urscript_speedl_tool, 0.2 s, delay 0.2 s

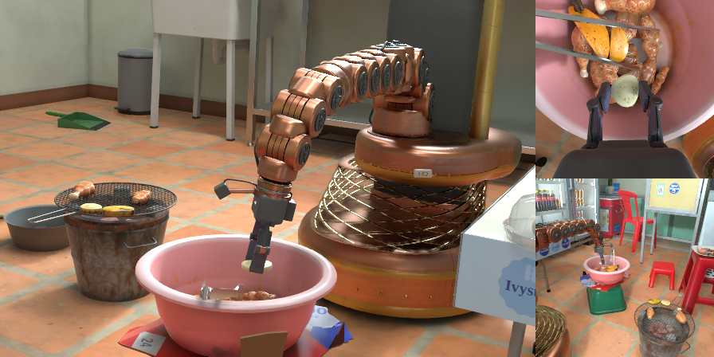R 1 516 1379, -19 98 -3, -15 0 99, 45. Camera 839, 1 25 97, 100 -5 0

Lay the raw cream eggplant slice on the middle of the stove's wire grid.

speedl(in_tool([0.094, 0.195, -0.052, 0.00, 0.00, 0.00]), a=5)
rq_move(138)
